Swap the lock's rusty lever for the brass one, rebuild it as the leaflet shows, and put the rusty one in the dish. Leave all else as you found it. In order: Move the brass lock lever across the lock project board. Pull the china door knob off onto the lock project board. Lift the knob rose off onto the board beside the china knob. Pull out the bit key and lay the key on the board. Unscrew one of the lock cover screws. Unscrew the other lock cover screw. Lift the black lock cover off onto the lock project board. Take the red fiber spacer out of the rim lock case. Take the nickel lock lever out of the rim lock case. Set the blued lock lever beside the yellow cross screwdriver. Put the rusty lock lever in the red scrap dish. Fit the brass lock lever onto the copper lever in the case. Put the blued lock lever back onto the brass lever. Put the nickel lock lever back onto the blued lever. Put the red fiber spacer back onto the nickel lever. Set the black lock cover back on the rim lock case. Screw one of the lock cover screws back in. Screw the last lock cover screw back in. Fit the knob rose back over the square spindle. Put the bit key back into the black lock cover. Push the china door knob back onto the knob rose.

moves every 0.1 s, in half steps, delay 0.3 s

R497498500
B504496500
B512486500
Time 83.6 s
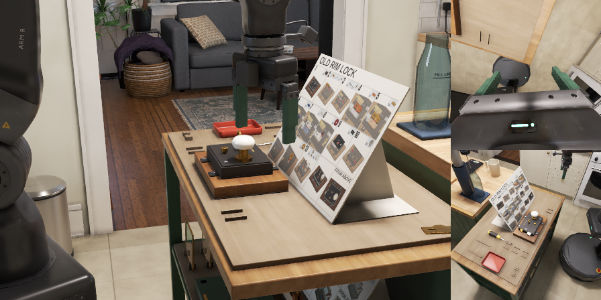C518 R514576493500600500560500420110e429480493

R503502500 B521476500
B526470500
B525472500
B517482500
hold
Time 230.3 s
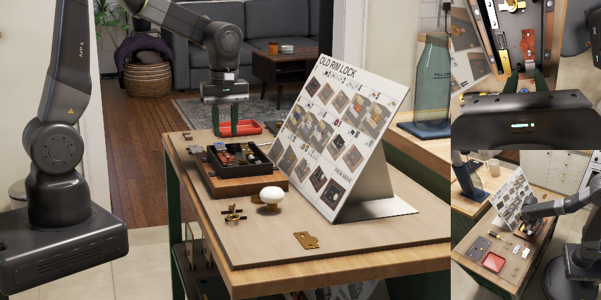C518 R498612608500600500402500478033e424500592

R501514480
hold
hold
hold
hold
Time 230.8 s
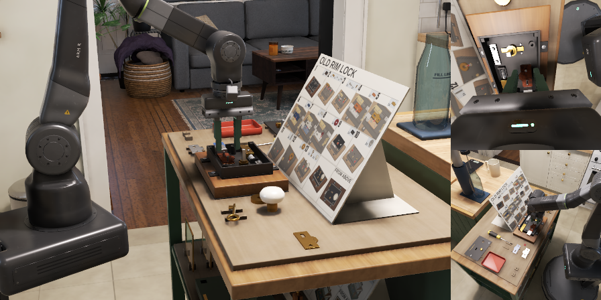C518 R499615594500600500402500478033e426500589

hold
R498500501
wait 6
R498514501
R498528501
R498530501
R498524501
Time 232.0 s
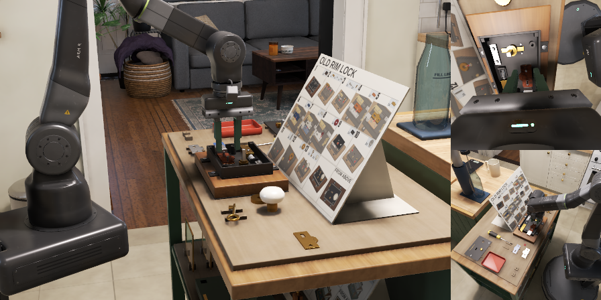C518 R499617594500600500402500478033e427501590

R497518500
R497512500
R498506501
hold
hold
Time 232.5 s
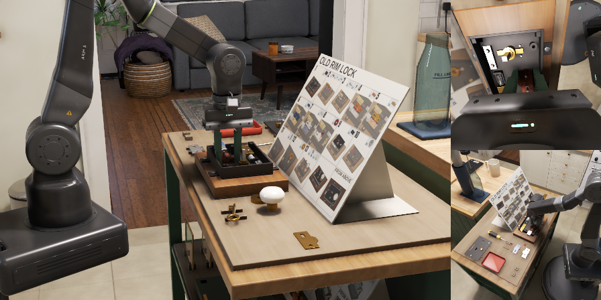C518 R499623594500600500402500478033e431502591

hold
R499498498500500500493
hold
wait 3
R498500501500500500493
hold
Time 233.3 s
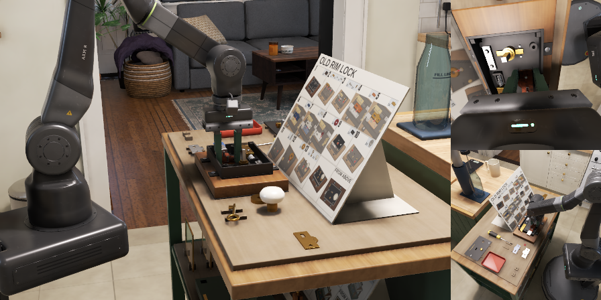C518 R499623594500600500402500478028e431502591

hold
R498500501500500500504
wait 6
R499490498
R497480500
R498472501
R500468506
R502468533
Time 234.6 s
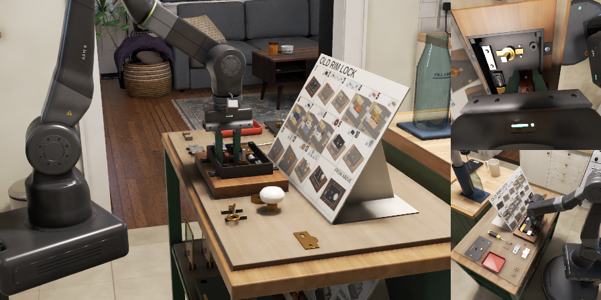C518 R499623594500600500402500478028e430502591

R504470563
R505480588
R507490603
R508498607
R508500607
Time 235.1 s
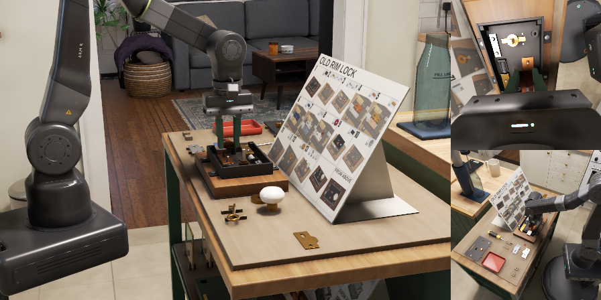C518 R500614604500600499402500478028e426501593

R506500605
R506500605
R508500607
R508500607
R506500605
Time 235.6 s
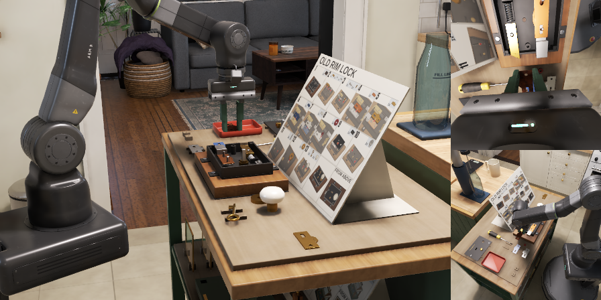C518 R502614633500600499402499478028e432504605

R506500605
R508500604
R507504603
R506520593502498499500
R505536580
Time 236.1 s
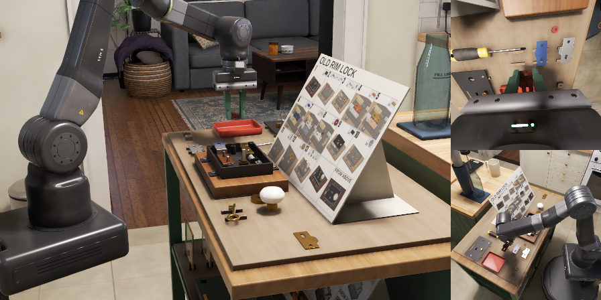C518 R505614663500600499402499478028e438511620

R503542550
R501540520
R500522503
R499506498
hold
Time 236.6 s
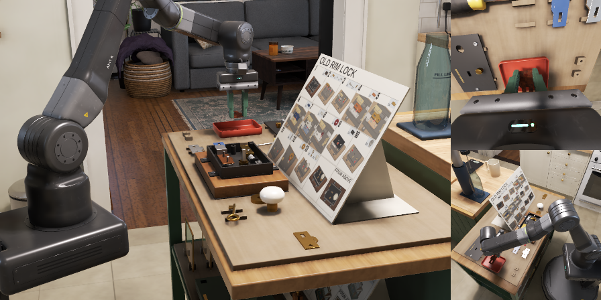C518 R507622683500600499403500477028e443520633

hold
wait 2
R499498496
hold
R500498497
hold
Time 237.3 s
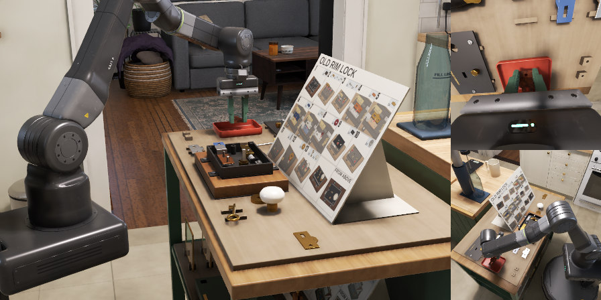C518 R506624683500600499403500477028e443520633

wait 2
R499512498
R499528498
R500534500
R500530500
R499522498
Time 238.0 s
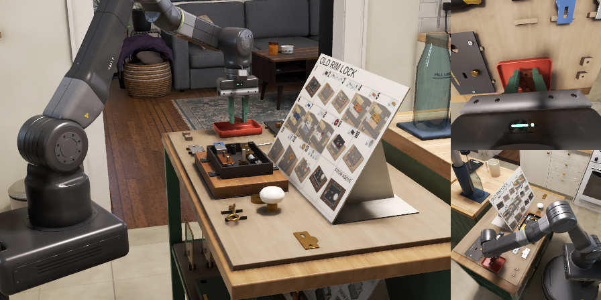C518 R507625683500600499403500477028e443520633

R499512498
R499504498
hold
hold
R499500498500500500510
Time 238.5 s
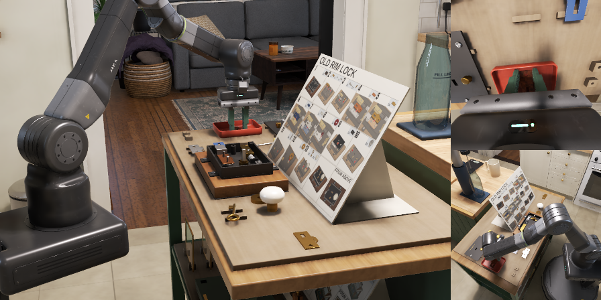C518 R507632683500600499403500477028e445523636

R499500498500500500508
hold
hold
hold
hold
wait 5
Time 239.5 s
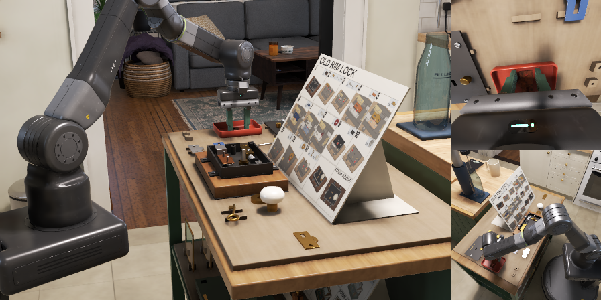C518 R507633683500600499403500477036e445523636

hold
R499474498
R500446497
R501422492
R503412482
R508420454
R513438426
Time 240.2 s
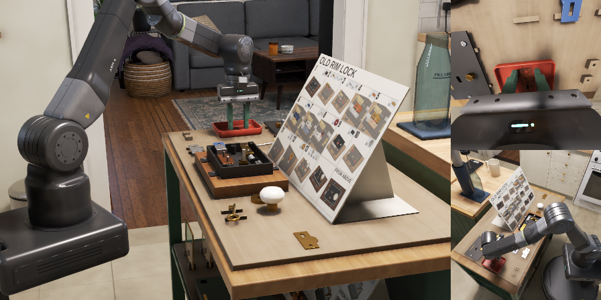C518 R507625683500600499403500477036e443520632

R516464405
R516486396
R518498392
R518500392
R516498393
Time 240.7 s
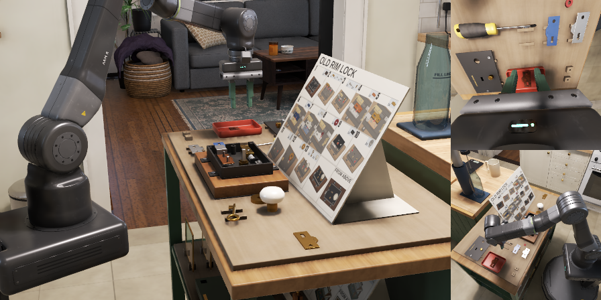C518 R510609665500600500403500477036e439511618

R516498393500500500500
R516500393
R516498393
R516498393
R516498393
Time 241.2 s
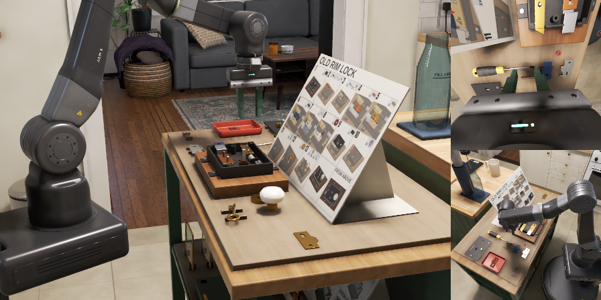C518 R515609636500600500403500477036e438507605

R516500393
R518498395
R518498395
R516498393
R516498393
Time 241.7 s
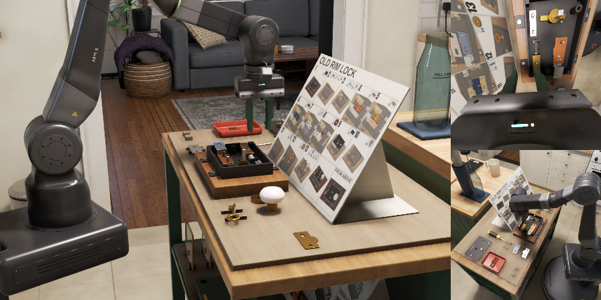C518 R519609607500600500403500477036e440505595

R518498395
R518500395
R515500395
R515498395
R515498395
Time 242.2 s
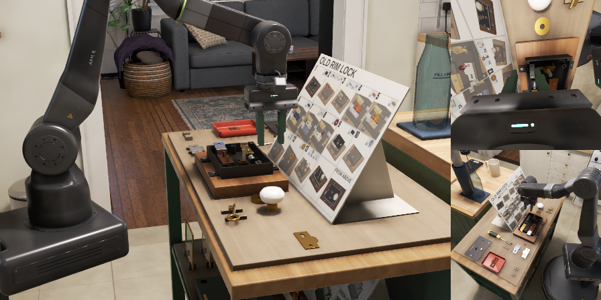C518 R524609577500600500403500477036e444506585

R518498395
R518498395
R516498396
R516498396
R516498396
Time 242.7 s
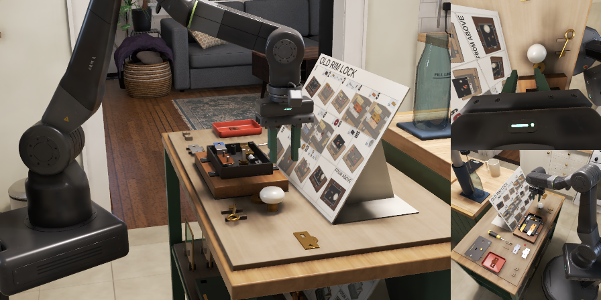C518 R529609548500600500403500477036e451510574

R515500395
R516508396
R514522403
R510546426
R508562451
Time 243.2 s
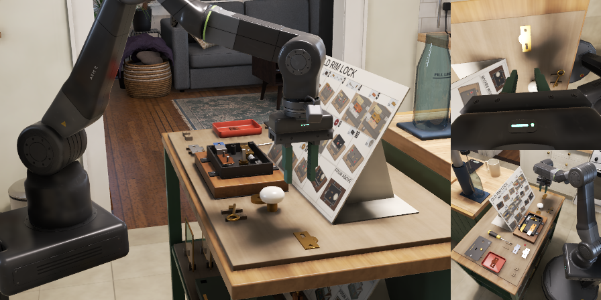C518 R533609522500600500403500477036e458516563

R503560476
R501546492
R497524500
R497508503
hold
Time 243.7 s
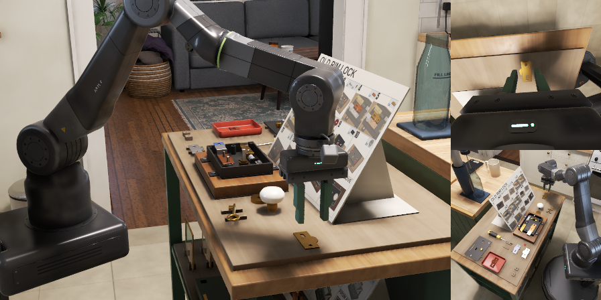C518 R536623504500600500403500477036e467526552

hold
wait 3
R497498503
hold
hold
hold
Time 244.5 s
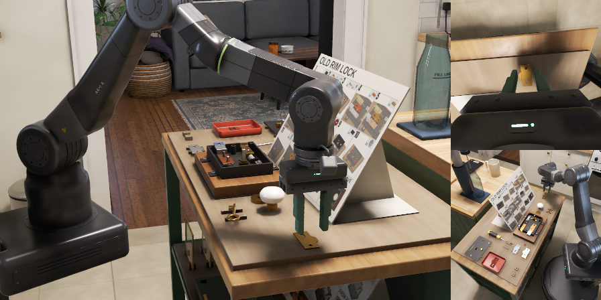C518 R536625504500600500403500477036e468526552

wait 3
R498514501
R500528500500502500500
R500532500
R499526498
R497520500
R498514501
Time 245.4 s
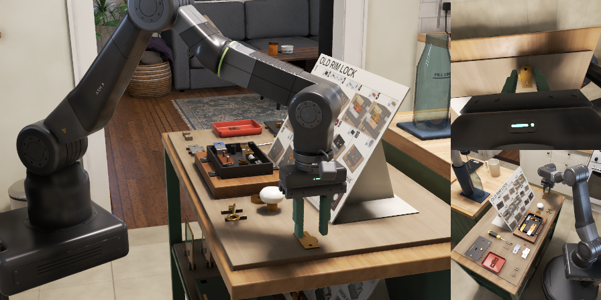C518 R536629504500600500402500478036e469528551

R498506501
hold
hold
R498498501500500500493
hold
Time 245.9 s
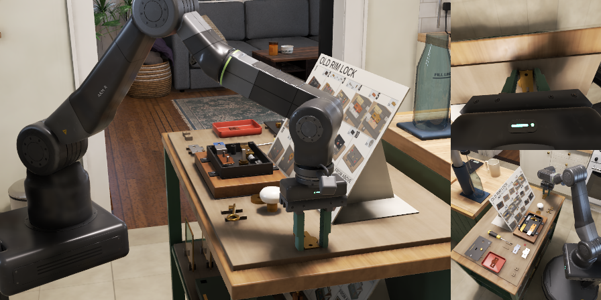C518 R536634504500600500402500478036e470529551

hold
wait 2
R497498500500500500493
hold
R498498501499500498493
R498498501499500498504
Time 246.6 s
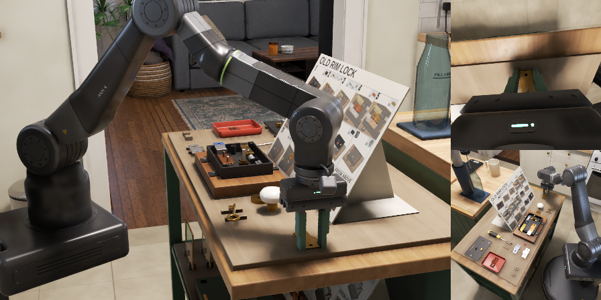C518 R536633504499600500402499478028e471529551

hold
hold
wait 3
R498470501
R498438501
R494414508
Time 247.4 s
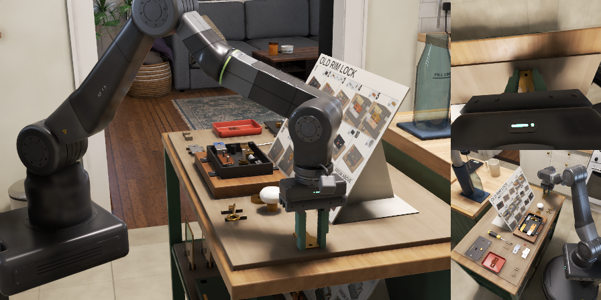C518 R536633504500600500402500478028e470529551

R490408519
R480420547
R469440574
R461466592
R456488599
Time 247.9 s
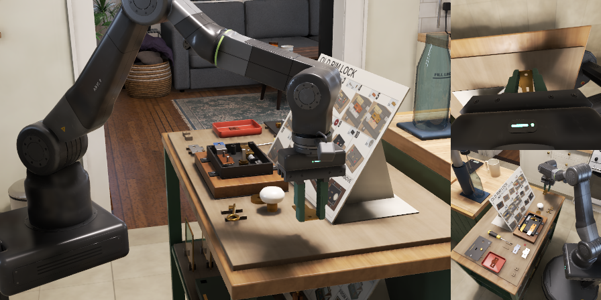C518 R535615507500600499402500478028e462520557

R456498602
R454498603
R454498603
R457498603
R457498603
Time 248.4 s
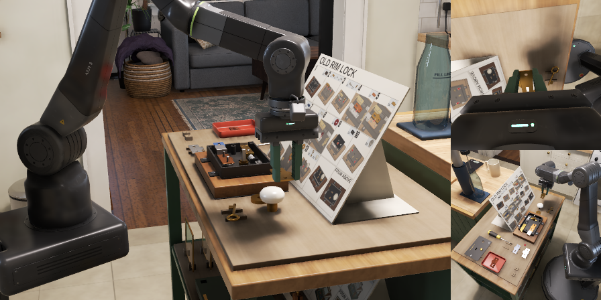C518 R524609533500600499402500478028e448509571

R456498602
R456498602503500500500
R456498602
R454498603
R456502602
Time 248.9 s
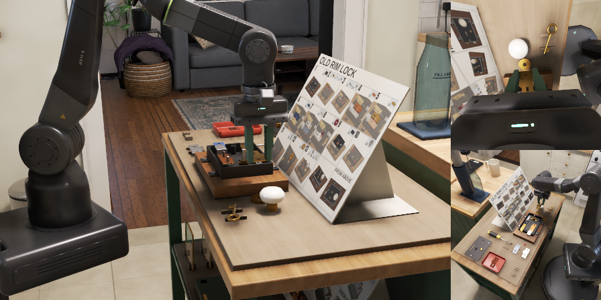C518 R513609561500600499402500478028e434503581

R459512599
R462522588
R474532559
R486536530
R496526511
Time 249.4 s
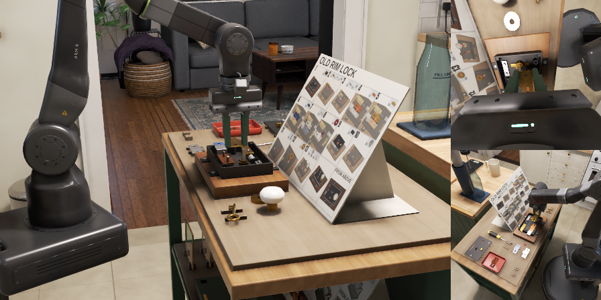C518 R502611588500600499402500478028e425500588

hold
hold
hold
R497498500
hold
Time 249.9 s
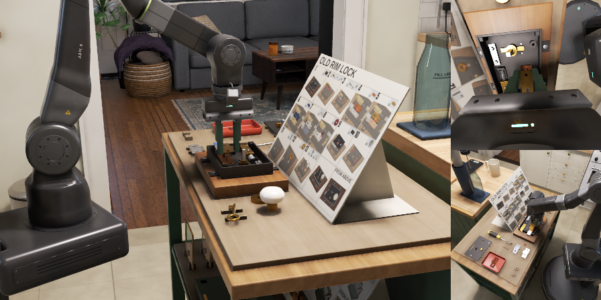C518 R499617595500600500402500478028e427501590

hold
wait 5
R500508500500502500500
R499516498
R499516498
R500512500
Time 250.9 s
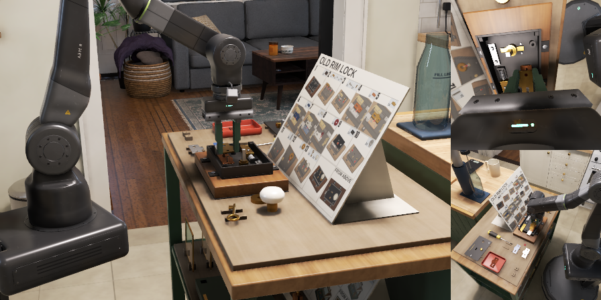C518 R499618595500600500402500479028e427501590

R498512501
R498512501
R500512500
R499510498
hold
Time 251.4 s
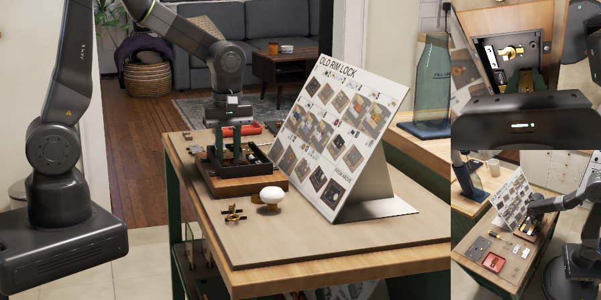C518 R499622595500600500402500479028e430502591

hold
R498500501
hold
hold
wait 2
R500500500
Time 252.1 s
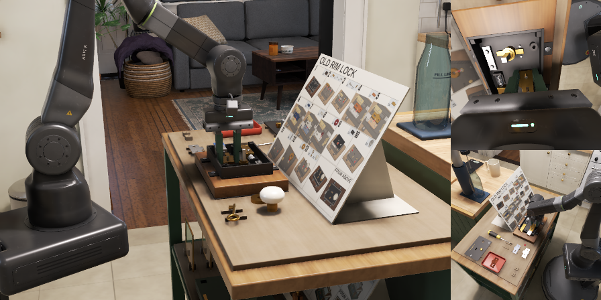C518 R499623594500600500402500479028e431502591

hold
hold
R500502500500500500510
R500502500500500500505
hold
hold
R499500498
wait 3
R498476501
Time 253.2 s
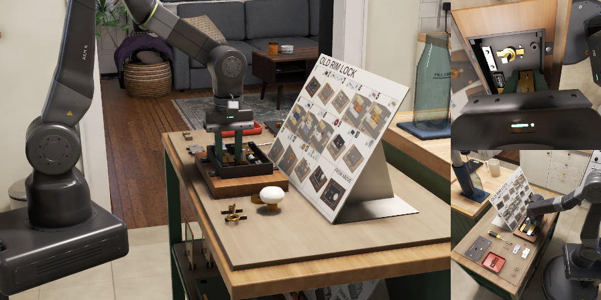C518 R499624594500600500402500479033e431502591

R498456507
R495456531
R493468562500500500504
R492482583
R492492592
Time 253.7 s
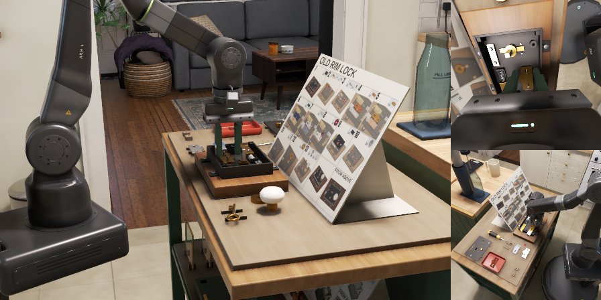C518 R499618596500600500402500479033e428501590

R492498594
R490500596
R490502596500498500500
R490506593
R492520583
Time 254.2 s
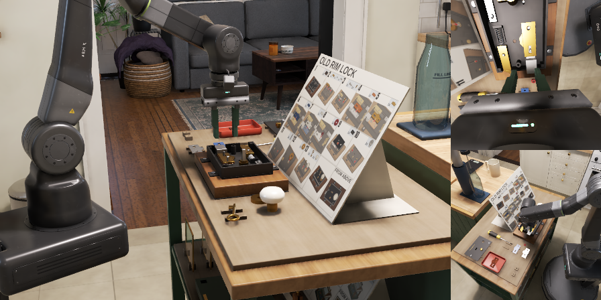C518 R497614622500600499402500479037e426501598

R493534569
R497538542
R499534517
R498520504
hold
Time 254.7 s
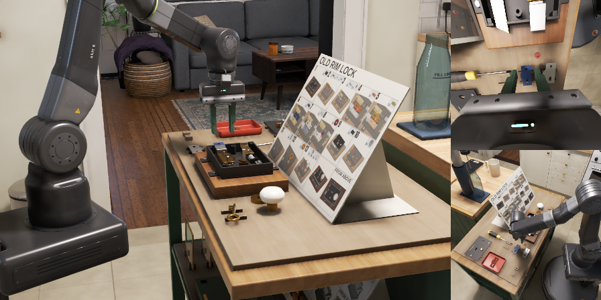C518 R496621642500600499402499478037e431505609

hold
hold
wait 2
R499498496
hold
hold
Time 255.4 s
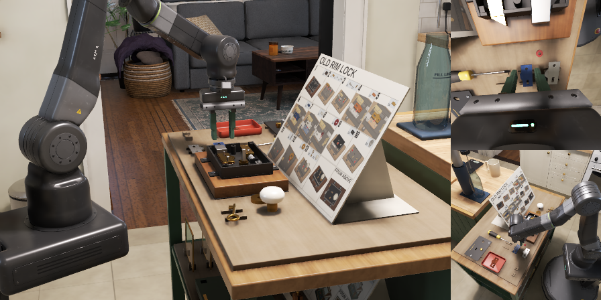C518 R496624643500600499402500478037e432506610

hold
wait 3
R497512500
R497528500
R498532501502502499500
R498526501
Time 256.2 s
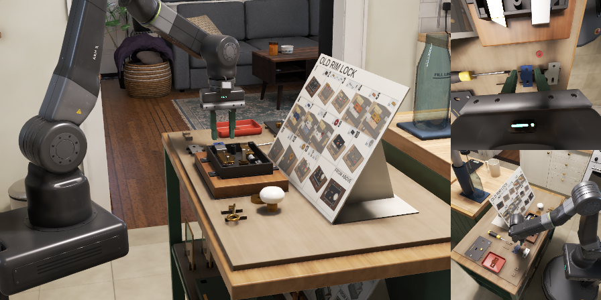C518 R496624642500600499402500478037e433506610

R497518500
R499512498
R499506498500500500500
hold
hold
